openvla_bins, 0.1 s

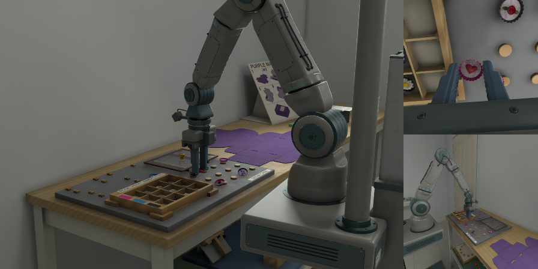R -7 98 1619, 1 97 25, 58 -21 79, 30. Base. Camera 1374, 0 -97 -25

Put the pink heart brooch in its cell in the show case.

112 131 118 128 128 128 68 128 128 128
